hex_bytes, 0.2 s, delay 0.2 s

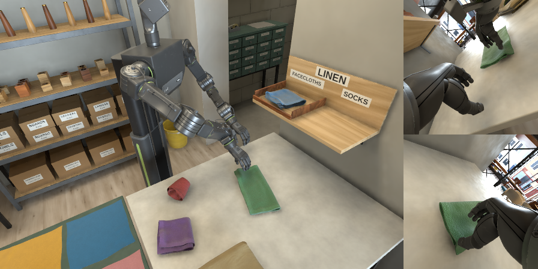R 141 849 897, 8 100 -3, 75 -8 -66, 47, tips 12 9 105, 18 69 105, 3 69 105, -11 70 102, -23 72 92. L 154 840 1067, 17 96 -21, -61 27 75, 47, tips 13 -9 105, 18 -69 105, 3 -69 105, -11 -70 102, -24 -71 92. Base. Camera 907, -4 58 81, 100 8 0

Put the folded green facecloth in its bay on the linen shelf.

8008008008008008006A280080080080080080080080080080080080080080080080080080080080080068B800800800800800800800800800800800800800800800800800800
